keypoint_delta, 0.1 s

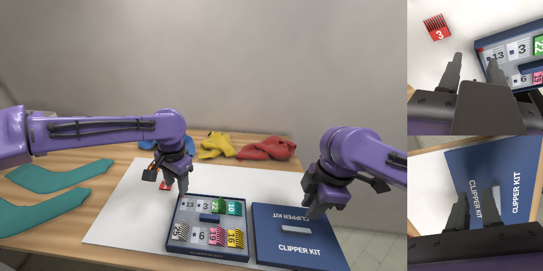R 278 428 261, 0 100 0, -13 0 -99, 23. L -79 431 337, 0 100 -1, 80 -1 -59, 43. Base. Camera 520, 0 59 81, 100 0 0

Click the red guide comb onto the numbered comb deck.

R500500500 L456525549509501527487500477 B500500500
